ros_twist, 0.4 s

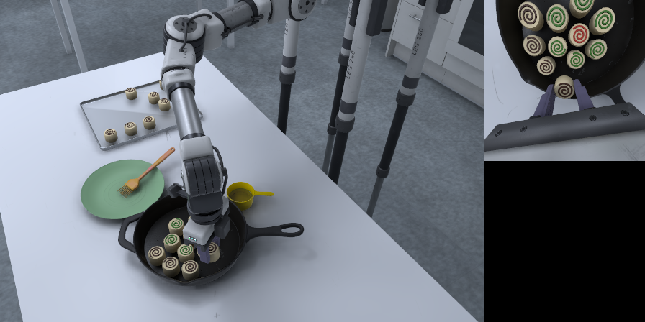R 713 406 830, -1 1 -100, -81 -58 1, 36. Base. Camera 921 905 1590, -37 -63 -68, -87 50 0

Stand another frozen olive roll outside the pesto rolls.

twist: {linear: {x: 0.004, y: -0.004, z: -0.038}, angular: {x: 0.00, y: 0.00, z: 0.00}}
gripper: {position: 0.036}
cmd_vel: {linear: {x: 0.000, y: 0.000}, angular: {z: 0.000}}
